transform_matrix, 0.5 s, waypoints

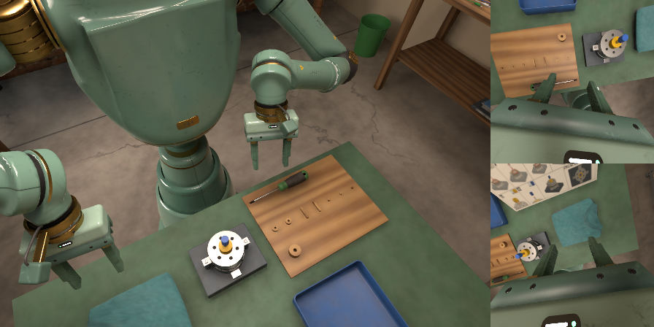R 438 -275 295, 30 -2 -95, -9 -100 0, 59. L 350 124 240, 32 -12 -94, -36 -93 0, 60. Base. Camera 683 -125 820, -50 27 -82, 48 88 0
right matrix: 0.950 -0.091 0.297 0.438 -0.087 -0.996 -0.025 -0.275 0.298 -0.002 -0.954 0.295; gripper: 0.059
left matrix: 0.876 -0.364 0.318 0.350 -0.343 -0.931 -0.121 0.124 0.340 -0.003 -0.940 0.240; gripper: 0.060
base: 0.000 0.000 0.000

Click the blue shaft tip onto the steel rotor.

left matrix: 0.877 -0.363 0.315 0.351 -0.343 -0.932 -0.119 0.124 0.337 -0.004 -0.942 0.240; gripper: 0.059
